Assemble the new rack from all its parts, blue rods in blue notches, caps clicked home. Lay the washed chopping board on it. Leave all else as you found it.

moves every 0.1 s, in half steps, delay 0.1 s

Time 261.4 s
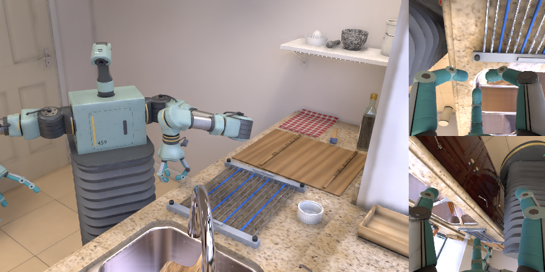C525 R352687507549587494514500599142t500418647i571541647m429541647e274648561 L475691557498600496600502496034t500525633i522487633m479488632e538651588

R415520510496498485500
R448512507 L501498502
hold
R492500503499500498500
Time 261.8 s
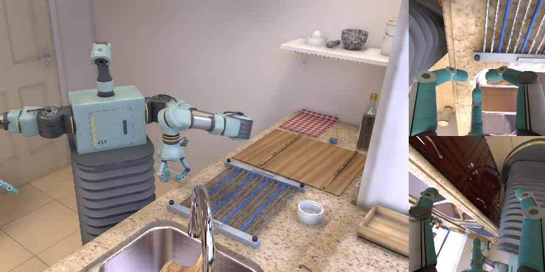C525 R337691508558581493513500599142t500418647i571541647m429541647e270645575 L475691557498600496600502496034t500525633i522487633m479488632e538651588

hold
hold
hold
R502496503
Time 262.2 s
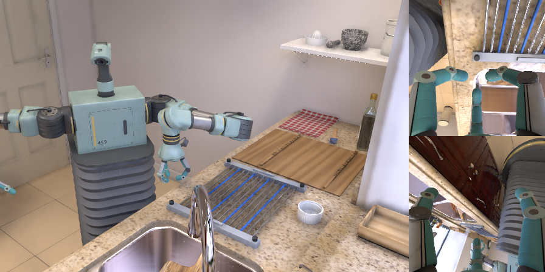C525 R336691508558581492513500599142t500418647i571541647m429541647e270645576 L475691557498600496600502496034t500525633i522487633m479488632e538651588

hold
L502498503
L504498505
hold
hold
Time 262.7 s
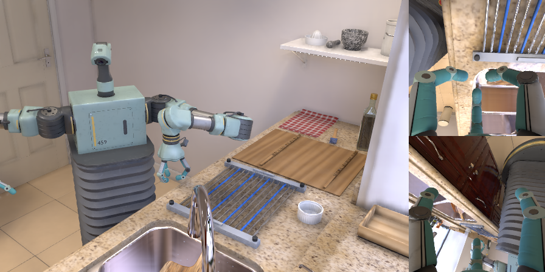C525 R336691508558581492513500599142t500418647i571541647m429541647e270645576 L475691557498600496600502496034t500525633i522487633m479488632e538651588

hold
hold
B500500502
B500501508
B500501518
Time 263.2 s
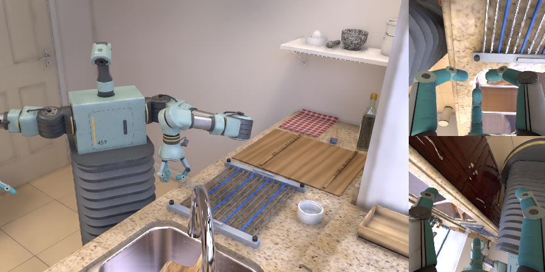C525 R336691508558581492512500599142t500418647i571541647m429541647e270645576 L476691558498600496600502496034t500525633i522487633m479488632e538651589

B500502529
R502496503 B499503539
B499504547
B499504555
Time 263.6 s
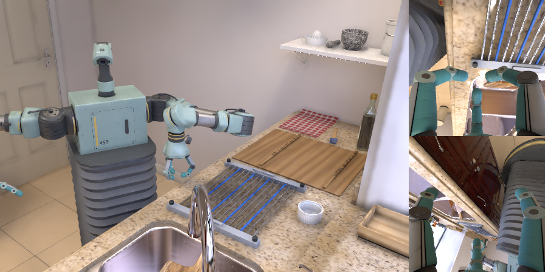C525 R345691504559581497505500600142t500418647i571541647m429541647e274645567 L481691563499600496600502503034t500525633i522487633m479488632e541651599

B499505563
B499505571
B499506576
B499506581
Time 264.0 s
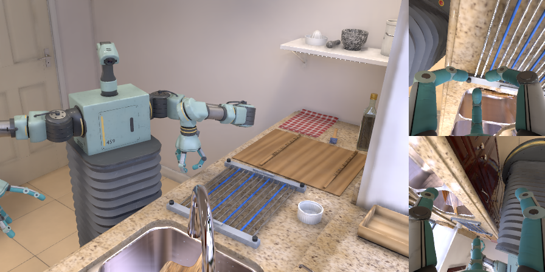C525 R368691497558581507488500599142t500418647i571541647m429541647e288645547 L491691578499600496598502520034t500525633i522487633m479488632e545651623

B498507584
B498506587
B498506588
B499506589
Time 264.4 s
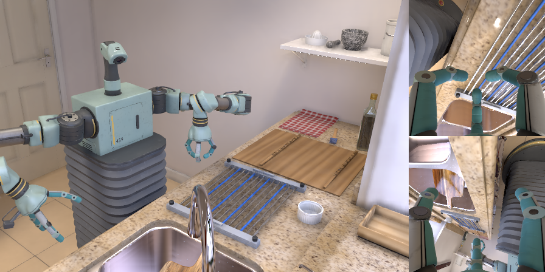C525 R400691493555581520466500594142t500418647i571541647m429541647e311645523 L502691601500600496591502542034t500525633i522487633m479488632e543651657

B499507587
B499507585
B498506581
B498505577
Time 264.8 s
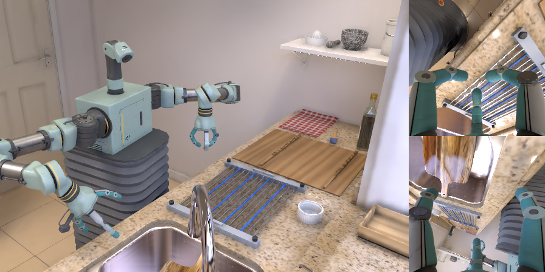C525 R434691497549581533444500583142t500418647i571541647m429541647e340645505 L507691626501600496578502563034t500525633i522487633m479488632e533651691

B499505571
B499505564
B499505556
B499504548
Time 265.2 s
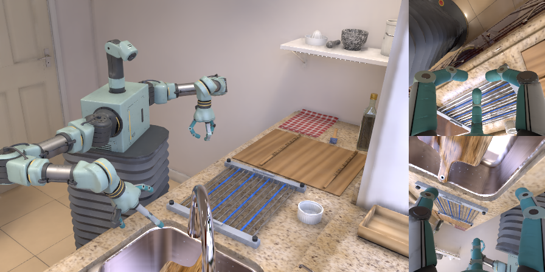C525 R461691507541581542428500570142t500418647i571541647m429541647e367645495 L506691648502600496563502577034t500525633i522487633m479488632e519651716

B500503539
B500502530
B500501520
hold
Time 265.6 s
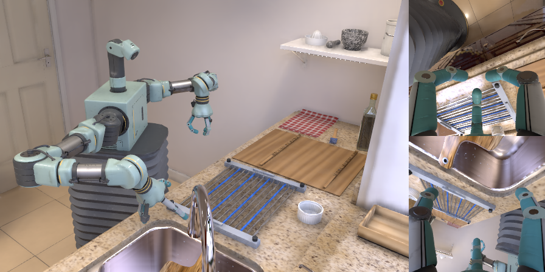C525 R475691515536581546421500561142t500418647i571541647m429541647e383645492 L503691660503600496554502584034t500525633i522487633m479488632e508651730

hold
hold
hold
hold
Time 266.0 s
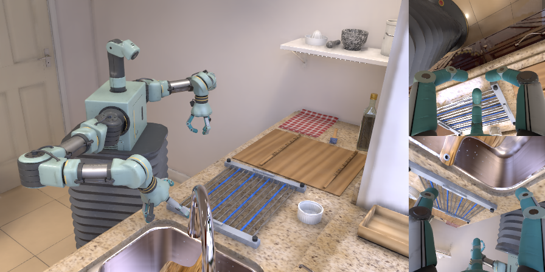C525 R477691516535581547420500560142t500418647i571541647m429541647e386645492 L503691662503600496553502585034t500525633i522487633m479488632e507651731

R519502488
R541506468
R572516442500502500500
R591524425
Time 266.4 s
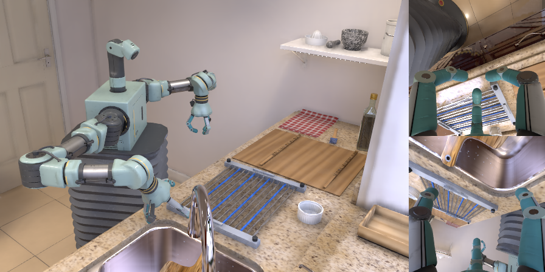C525 R479692514535581547420500560142t500418647i571541647m429541647e388645491 L503691662503600496553502585034t500525633i522487633m479488632e507651731

R596548421
R588574430498502501500
R562604450
R536624472
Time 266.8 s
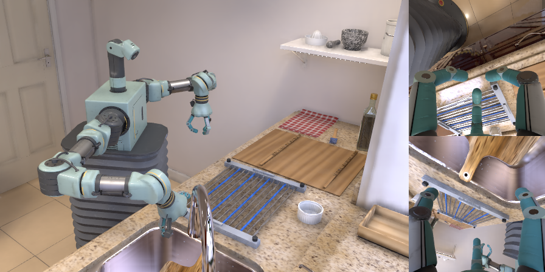C525 R493698503535581547420500560142t500418647i571541647m429541647e402649488 L503691662503600496553502585034t500525633i522487633m479488632e507651731

R513622487
R502604496
R499570498
hold
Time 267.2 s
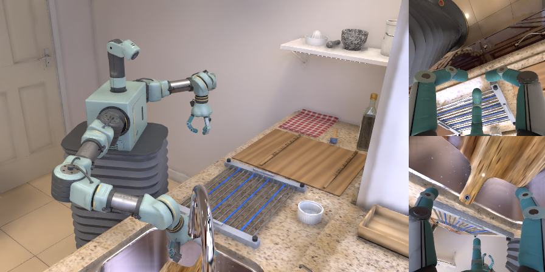C525 R497716500535581547420499560142t500418647i571541647m429541647e409653487 L503691662503600496553502585034t500525633i522487633m479488632e506651731

hold
hold
hold
hold
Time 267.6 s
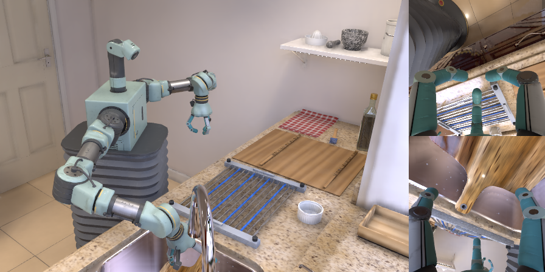C525 R498721499535581546420500561142t500418647i571541647m429541647e410653487 L503691662503600496553502585034t500525633i522487633m479488632e506651731

hold
hold
R499496506
hold
hold
R498494504
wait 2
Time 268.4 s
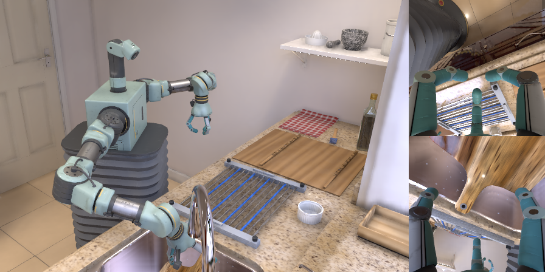C525 R498721500535581546420500561142t500418647i571541647m429541647e410653487 L503691662503600496553502585034t500525633i522487633m479488632e506651731

hold
Rt500504500i497499500m503499500
Rt500502499i489494503m511494503
Rt500503499i478487506m522487506
Rt500504500i478487505m522487505
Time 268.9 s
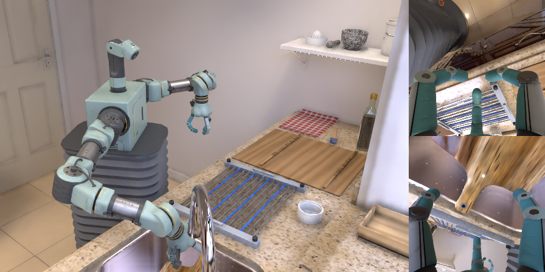C525 R498720500535581546420500561137t500421646i565538648m435538648e410653487 L503691662503600496553502585034t500525633i522487633m479488632e507651731

Rt500506501i478487503m522487503
Rt500507500i478487500m522487500
Rt500508500i478487498m522487498
Rt500506500i480488498m520488498
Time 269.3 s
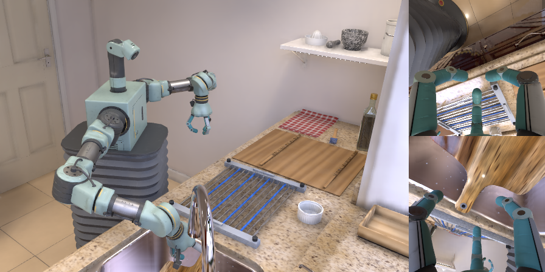C525 R498720500535581546420500561091t500428647i538522652m462522652e410653487 L503691662503600496553502585034t500525633i522487633m479488632e507651731

Ri482490497m518490497
Ri484491497m516491497
Ri485491496m515491496
hold
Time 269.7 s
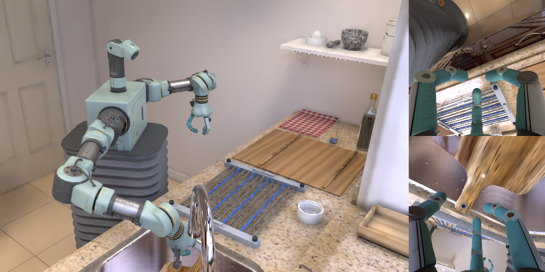C525 R498720500535581546420500561055t500432647i517510649m483510649e410653487 L503691662503600496553502585034t500525633i522487633m479488632e506651731

hold
hold
R505514514
R513532523
R520548533500498500500
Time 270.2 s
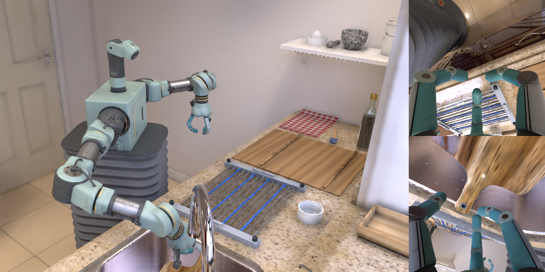C525 R498721500535581546421500561043t500432647i509505647m491505647e410653487 L503691662503600496553502585034t500525633i522487633m479488632e506651731

R521552534
R520548533
R516542528
R510528520
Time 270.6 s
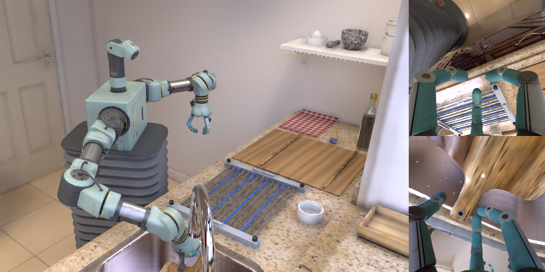C525 R501728504535581547420500560043t500432647i509505647m491505647e414656487 L503691662503600496553502585034t500525633i522487633m479488632e506651731

hold
hold
hold
hold
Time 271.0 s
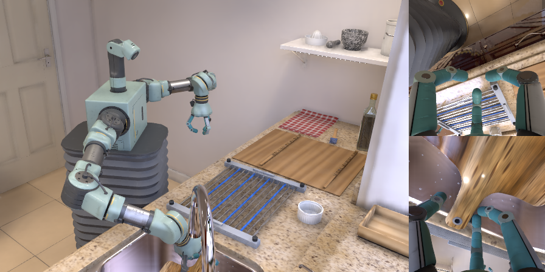C525 R502732507535581547420500560043t500432647i509505647m491505647e416658487 L503691662503600496553502585034t500525633i522487633m479488632e507651731

Rt500513500i492496495m508496495
Rt500534500i484491489m516491489
Rt500523504i482490487m518490487
Rt500529498i482491486m518491486
Rt500537490i482491486m518491486
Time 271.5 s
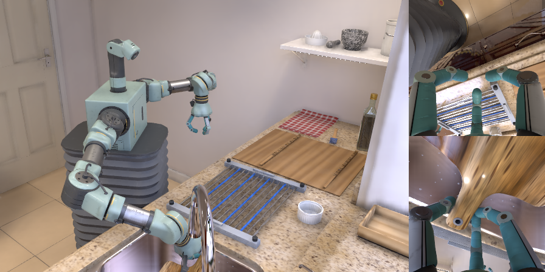C525 R502732507535581547420500560025t500450649i506502644m495502644e416658487 L503691662503600496553502585034t500525633i522487633m479488632e507651731

Rt500538488
hold
Ri483488486m516487486
Ri483487487
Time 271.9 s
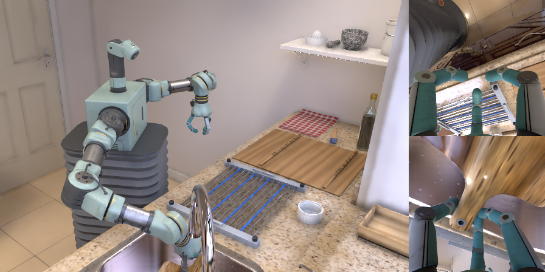C525 R502732506535581547420500560025t500456648i506507644m496507644e416658487 L503691662503600496553502585034t500525633i522487633m479488632e506651731

Ri484487487m516486487
Rm514484487
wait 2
R496470505502500496500i485486487
R493442510505500494500i485485487
R485410517508502491500
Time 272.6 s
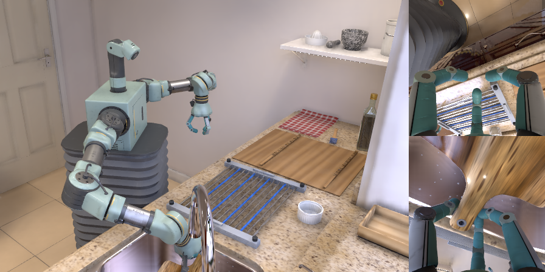C525 R502732507534581547420499560025t500457648i506507644m495507644e416658487 L503691662503600496553502585034t500525633i522487633m479488632e506651731

R477388523511502489500
R464382525515502486500
R456386521516500485500
R449406499515500486500
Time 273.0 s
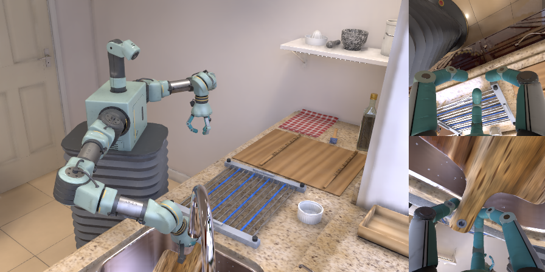C525 R500718509538577551420500560025t500457648i507507644m496507643e409653487 L503691662503600496553502585034t500525633i522487633m479488632e506651731

R446428476513500490500e442480507
R445450454510500493500
R443464443510500493500
R444472440507500492500
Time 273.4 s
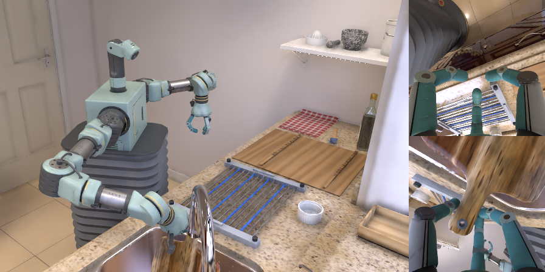C525 R493707507542571557420500560025t500457648i507507644m496508643e400649488 L503691662503600496553502585034t500525633i522487633m479488632e506651731

R444478437507500492500
R446482436507500492500
R448478439505500494500
R461442456
